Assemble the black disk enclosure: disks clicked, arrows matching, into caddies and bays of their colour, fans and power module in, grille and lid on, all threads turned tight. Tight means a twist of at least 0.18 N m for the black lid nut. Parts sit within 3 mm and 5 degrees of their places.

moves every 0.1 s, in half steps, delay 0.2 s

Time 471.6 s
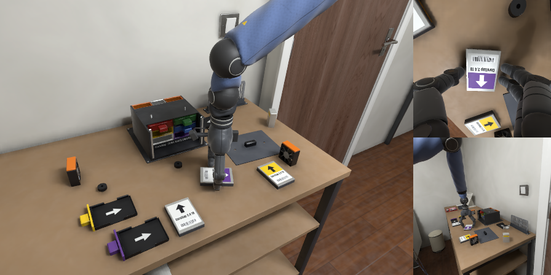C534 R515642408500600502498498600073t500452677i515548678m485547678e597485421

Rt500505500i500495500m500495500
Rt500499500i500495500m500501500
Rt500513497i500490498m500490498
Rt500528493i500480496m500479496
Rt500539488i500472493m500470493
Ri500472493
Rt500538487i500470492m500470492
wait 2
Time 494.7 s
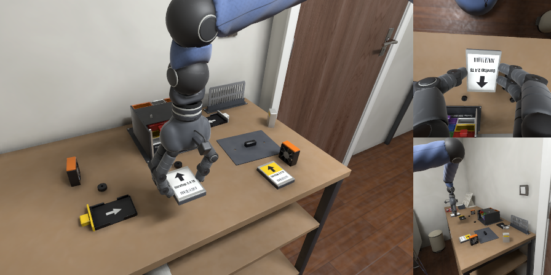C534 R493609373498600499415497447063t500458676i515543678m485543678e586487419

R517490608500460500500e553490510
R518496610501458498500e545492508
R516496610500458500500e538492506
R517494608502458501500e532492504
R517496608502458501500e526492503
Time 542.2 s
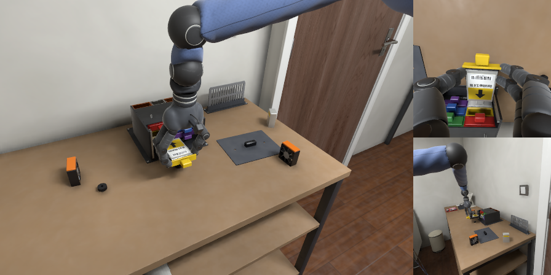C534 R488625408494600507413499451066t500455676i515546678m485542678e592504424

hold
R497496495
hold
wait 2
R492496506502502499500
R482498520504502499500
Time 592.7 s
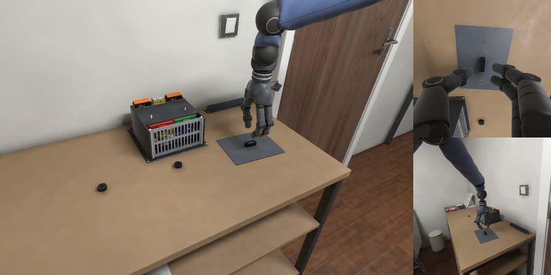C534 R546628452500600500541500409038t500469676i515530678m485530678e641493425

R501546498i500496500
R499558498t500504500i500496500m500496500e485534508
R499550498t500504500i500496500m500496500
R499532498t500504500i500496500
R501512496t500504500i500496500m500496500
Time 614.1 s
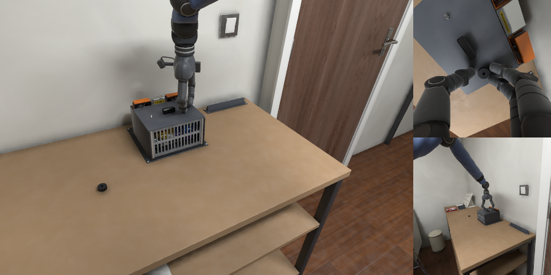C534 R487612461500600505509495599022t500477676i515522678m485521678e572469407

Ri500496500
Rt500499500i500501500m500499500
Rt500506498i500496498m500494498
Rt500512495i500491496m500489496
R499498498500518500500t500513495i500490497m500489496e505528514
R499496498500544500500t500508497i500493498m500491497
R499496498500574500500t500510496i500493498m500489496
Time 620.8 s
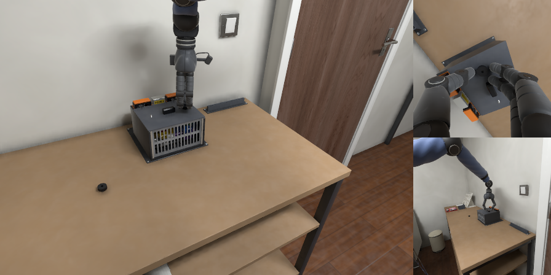C534 R487609463502600494531494405030t500473677i515525678m485525678e577481414

R497496495502388499500
R497498495502392499500e452466464
R497496495500396500500
R502496494500398500500e481488485
R501496496502398501500e494502498
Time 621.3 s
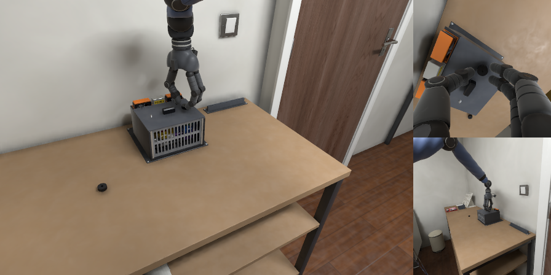C534 R486609462506600498596494474030t500473677i515525678m485525678e567470405

R502498494502398501500e499504502
R499496496500398500500e500502500
R500498494500400500500e501504502
R500498494500400500500e505502503
R502500494502398501500e509500505
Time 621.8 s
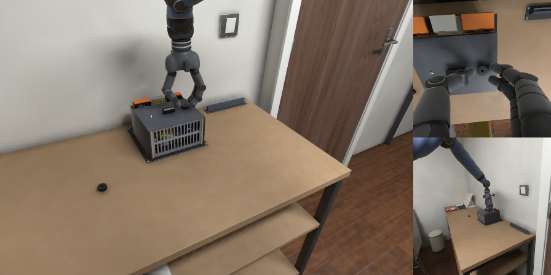C534 R486609462505600503584494554030t500473677i515525678m485525678e568468405

R503502497502398501500e511504507
R503506497500398500500e510510509
R501508496500422500500e508514510
R501508496500460500500e505522514
R499504498e503524513
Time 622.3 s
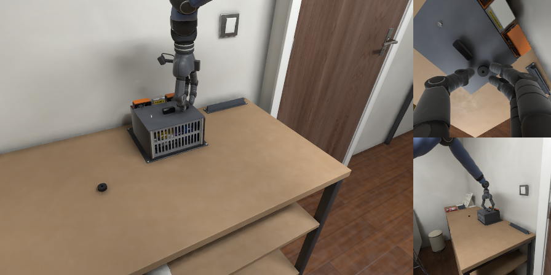C534 R487611461500600506510494599030t500473677i515525678m485525678e571467406

hold
hold
hold
Rt500505500i500495500m500496500
hold
Rt500505500i500495500m500496500
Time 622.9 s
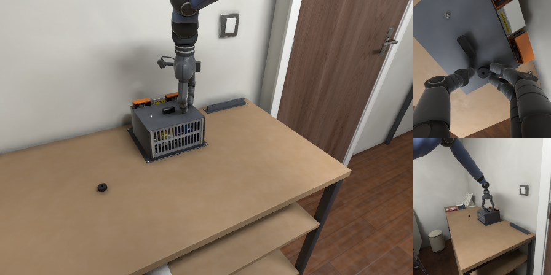C534 R487612461500600505508495600026t500475677i515523678m485524678e573468407

Rt500505500i500496500m500496500
Rt500504499i500498500m500498500
Rt500512495i500491497m500492497
Rt500518492i500486494m500487495
Rt500516493i500487495m500489496
R499496498500514500500e503526513
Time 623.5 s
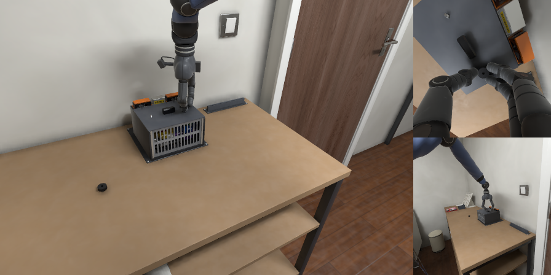C534 R487612461500600505508495600014t500481676i515518677m485518677e572468407

R499496498500542500500t500511496i500491497m500493498
R499496498500570500500t500512496m500492497
R499496498500594500500
R498496499500606500500t500514495i500489497m500491497
R498498499500610500500t500514494i500488496m500490497
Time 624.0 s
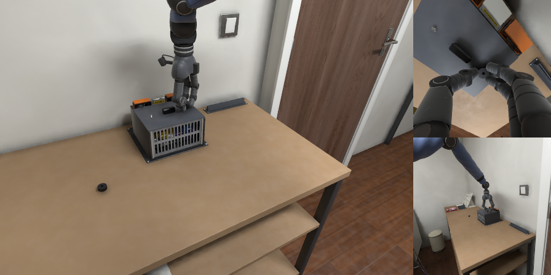C534 R486612461502600505551495586014t500481676i515518677m485518677e575475411

R500498500501608498500
R500496500499608498500t500513495i500490496m500491497
R502498501498610499500t500512495i500491496m500493497
R502498499500610500500t500511496i500492497m500494498
R502496499500608500500t500510496
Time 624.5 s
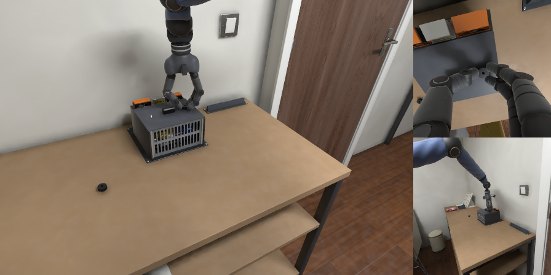C534 R486612462505600500600495503014t500481676i515517677m485517677e576487416

R502496499501608498500t500511496i500493498e499544510
R502496499501608498500t500512495
R503498497498606499500
R503498497498604499500
R505498497500604500500t500511496m500495498
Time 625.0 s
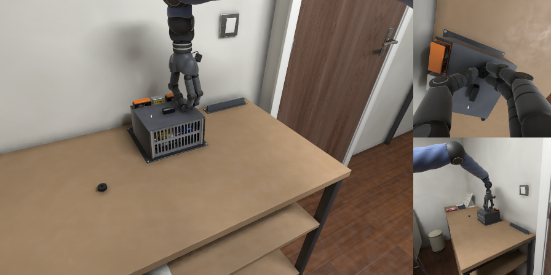C534 R486612463503600495558494419015t500480676i515517678m485517677e580497420

R503496497500604500500e516534510
R503496495500602500500
R503496495498600499500
R502496494498598499500
R502496494500598500500
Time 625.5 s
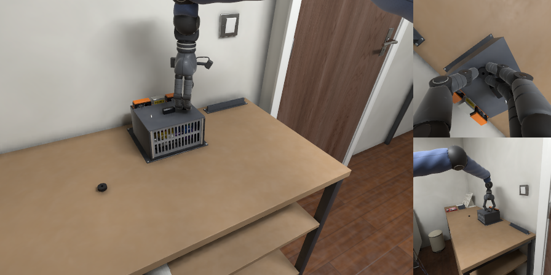C534 R487612463498600495469494405015t500481676i515517678m485518677e587506423

R502496494500598500500e519524507
R502496494500596500500
R500496494500594500500
R500496494500594500500
R500496494500594500500t500509497i500493497m500493498
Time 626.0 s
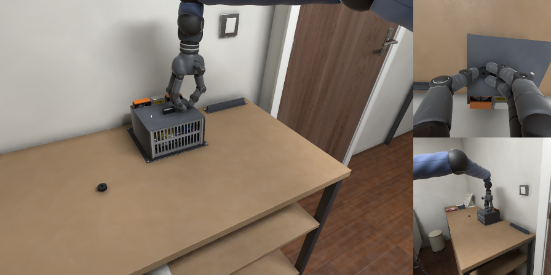C534 R487612462495600498407495464014t500481676i515518678m485519677e593512425

R498496493500594500500t500508497
R497496495499594502500i500492497e500514500
R497496495499596502500m500494498
R499496496500596500500e488500499
R497496495500596500500e485490496
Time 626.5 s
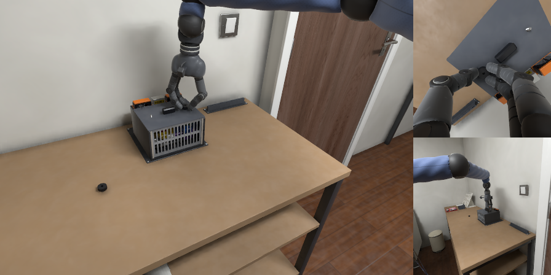C534 R487612462495600502412494547015t500481676i515518678m485518677e595517426

R497496497500594500500e483488495
R499498496500594500500e481496495
R497496497500596500500e475490493
R499498498500588500500e475492493
R499496498500554500500
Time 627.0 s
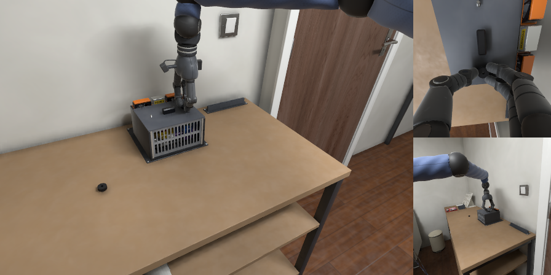C534 R487612461499600506487494599015t500481676i515518678m485518677e591514425

R501496498t500510496
hold
hold
R501494498t500507497i500495498m500496499e490494497
R501490498500498500500t500502499i500498499m500499499e495480497
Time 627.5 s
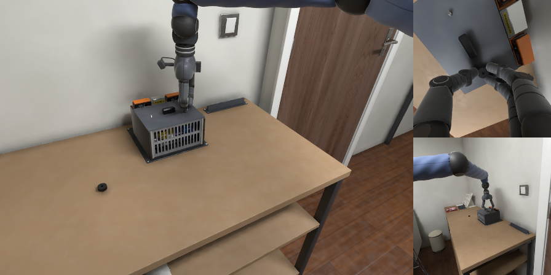C534 R487612461500600505503495600015t500481676i515518678m485518677e589513424

R501486498500486500500t500499500i500501500m500501500e493476496
R501482498500468500500t500498500i500502500m500502500e501486498
R501482498502438501500t500497500i500503500m500504500
R503490497502414501500t500496500i500505500m500505500
R501494496500400500500t500495500i500506500m500505500
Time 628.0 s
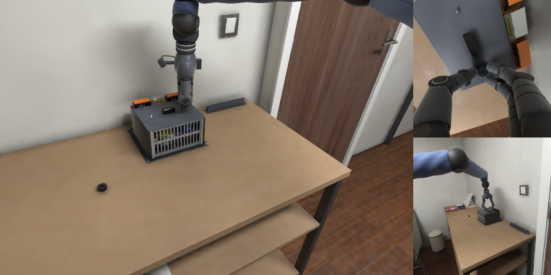C534 R487609462498600506471494596021t500477676i515520678m485520677e591507424

R501496498500398500500m500504501e502482499
R500496500500398500500
R502496499500400500500m500502501
R501496498500398500500e495480495
R500496500502398501500
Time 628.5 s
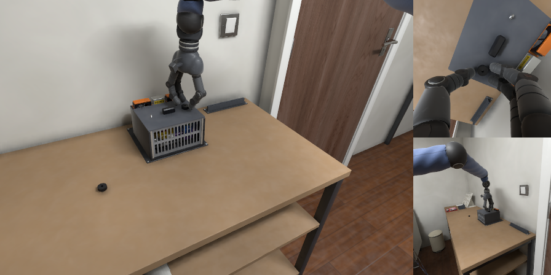C534 R487609462495600501407495535030t500473676i515525678m485525678e593502424

R500496500502398501500
R498496499500398500500e476476489
R498496499500398500500
R496498499502398501500
R499498498502398501500e461474483
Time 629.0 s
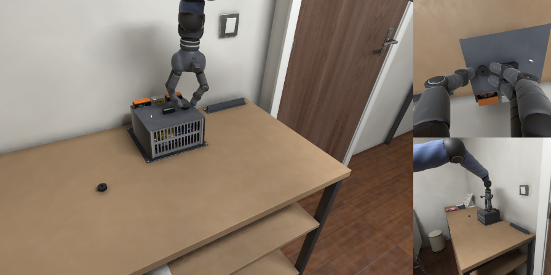C534 R487609462495600496416494446030t500473676i515525678m485525678e589494422

R499496498502398499500
R497494497502400501500
R499496498500398500500
R499498498500394500500e450466472
R497498497502392501500
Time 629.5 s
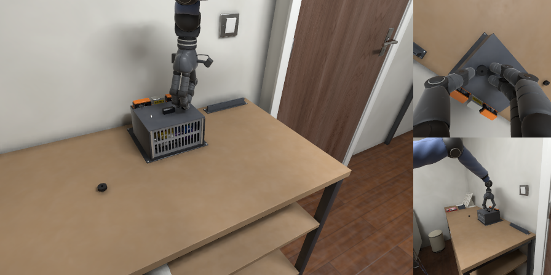C534 R487609462500600494493494400030t500473676i515526678m485525678e581486417

R495496495502390501500
R497496495502390501500
R499496496502390501500
R499496496502390501500
R497496495502394501500
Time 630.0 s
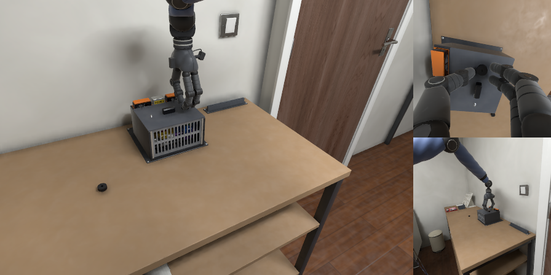C534 R487609462504600496574494433030t500473676i515526678m485525678e571475409

R500498494502398501500e476486483
R500496494502400501500e489496493
R502498494502398501500e498504501
R501496496500398500500e499504502
R501496496500398500500e501502502
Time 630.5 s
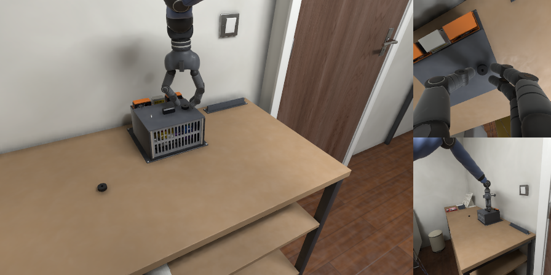C534 R486609462505600501598494521030t500473676i515526678m485525678e567469405

R500498494502398501500e505502503
R500500494502398501500e507502504
R501502496500400500500e509506506
R503506497500400500500e510508509
R503508497500422500500e510514511
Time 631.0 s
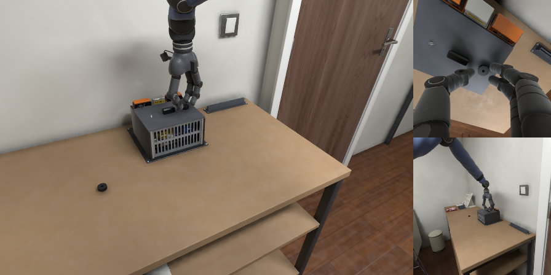C534 R487610461502600505533495594030t500473676i515526678m485525678e570466405

R501508496500460500500e507522514
R499506498e503526513
hold
R499496498502500501500
hold
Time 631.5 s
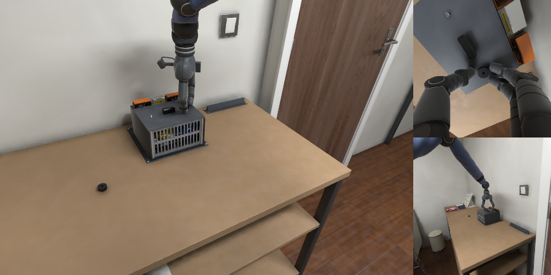C534 R487612461500600505507495600030t500473676i515526678m485525678e572469407

hold
Rt500504500i500496500m500495500
hold
Rt500504500i500496500m500495500
Rt500504500i500496500m500495500
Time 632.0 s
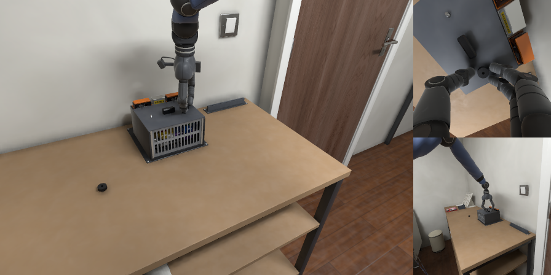C534 R487612461500600506507494600025t500476676i515523678m485522678e573468407

Rt500501500i500499500m500499500
Rt500508498i500494499m500493498
Rt500514494i500489496m500488495
Rt500510496i500493497m500491497
R499496496500516500500t500509496i500493497m500492497
R499496498500542500500t500510496i500493497m500491497e502534517
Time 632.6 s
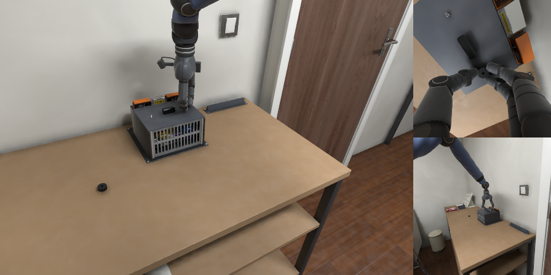C534 R487612461500600506507494600015t500481675i515518677m485517677e573468407

R499496498500570500500t500511495i500492497
R498496499498592499500t500513495i500490497m500489496
R498496499498606499500t500515494i500489496m500488495
R498496499500610500500t500517493i500487496m500487495
R498496499500610500500i500488495m500488495
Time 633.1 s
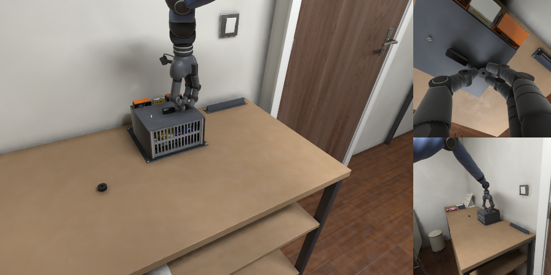C534 R486612462504600503574495568013t500481675i515518677m485516677e574477412

R500496500500608500500i500487496
R500496500499608498500
R502496501499610498500
R502498499500610500500t500516494i500489496m500490497
R502496499500610500500t500515494i500490496
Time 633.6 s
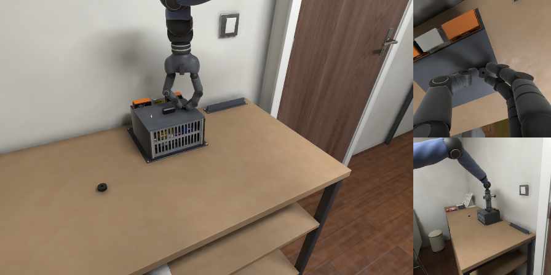C534 R486612462506600499599494485013t500481676i515517677m485516677e576489416

R504496499500608500500t500514494m500491497
R504498499498606499500t500513495i500492497m500492497e506538510
R503496497498604499500t500512496i500493498m500494498
R503496497501602498500t500511496i500494498
R505498497501600498500t500510496m500495498
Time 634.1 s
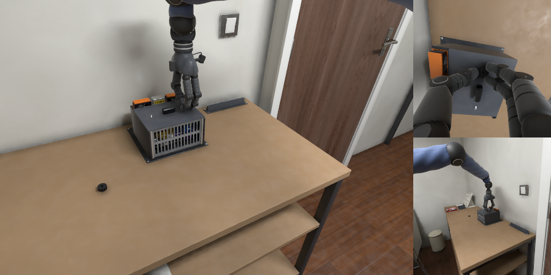C534 R486612463502600494534494406014t500480676i515517677m485516677e581498420

R503498495500600500500i500495498m500495498
R503498495500600500500t500509496i500496498m500496498
R503498495498600499500t500509497
R503496495498598499500i500494498m500494498e514532508
R502496492500598500500t500511495i500493497m500492497
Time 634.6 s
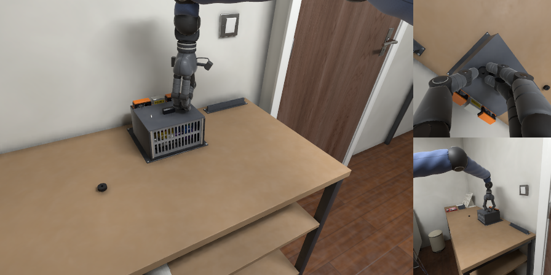C534 R487612463498600495454494411014t500480676i515518677m485517678e588507423

R502496492500596500500t500511495i500491497
R500496492499594502500t500511496i500492497e511526505
R500496492500594500500t500511496i500491497m500491497e512522503
R500496492500594500500e501526502
R498496493500596500500e498526501
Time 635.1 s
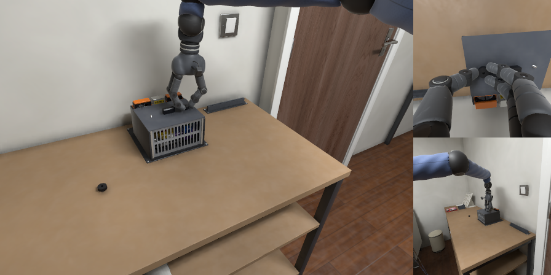C534 R488612462494600499401494487014t500482676i515518677m485517678e594513425

R498496493500594500500
R498498493500594500500t500510496i500492497m500493497e494508498
R497496495500594500500t500509496e488498497
R497496495500596500500t500508497m500494498e486496496
R497498495500596500500i500493497e485496496
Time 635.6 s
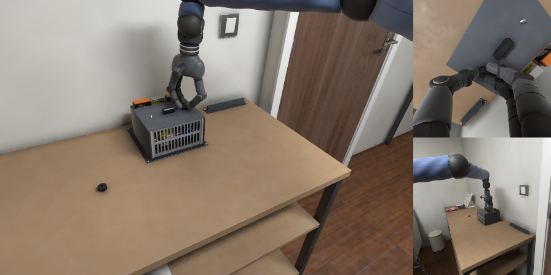C534 R487612462496600504426495567014t500481676i515518677m485516677e594516426

R497496497500594500500t500509496e479492494
R497496497500594500500e475492493
R497496497500590500500e475492493
R499496498500558500500t500512495i500492497m500493497
Rt500513495i500491497m500492497
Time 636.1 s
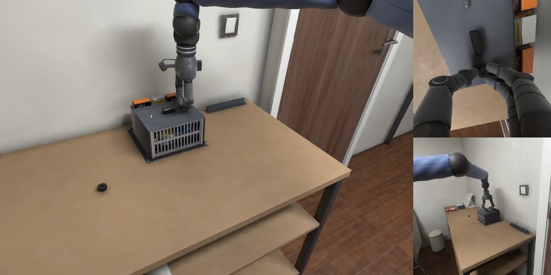C534 R487612461500600505499495600014t500481676i515518677m485516677e590513425

Ri500490497
Rt500514494i500490496m500491497
Rt500511496i500492497m500494498e494498498
R499494498502500501500t500504499i500497499m500498499e497488497
R499490498502498501500t500499500i500501500m500501500e495482497
R501486498500486500500t500498500i500503500m500502500e495480497
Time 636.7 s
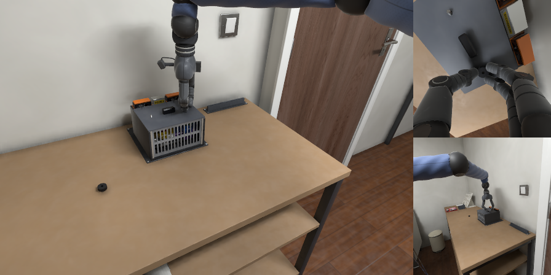C534 R487612461500600505503495600014t500481676i515517677m485516677e589511424

R501482498500468500500t500497500i500504500m500503500e502484499
R501486496500440500500t500496500i500505500m500505500
R501490496500414500500t500496500i500505500m500507500
R501492498500400500500t500497500
R502496499500398500500i500502501m500504501e504484499
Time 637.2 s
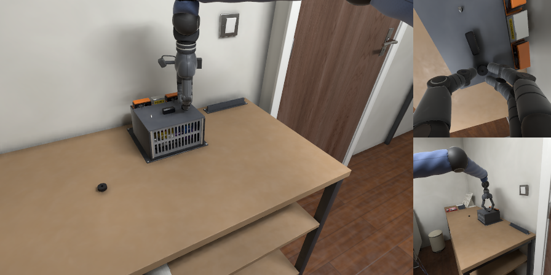C534 R487609461498600505463494593024t500476676i515523677m485521677e591506424

R502496501500400500500t500499501
R500496500502402501500i500501501
R501498498502402501500t500499500m500501500e493482496
R501496498500402500500
R500496500500402500500e482476491
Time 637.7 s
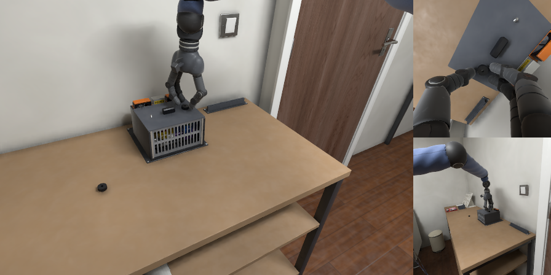C534 R487609462495600502407494536029t500474677i515525678m485525678e593501424

R498496499500400500500
R498496499502398501500
R499498498502398501500e464474486
R500496500500398500500
R498496499500398500500
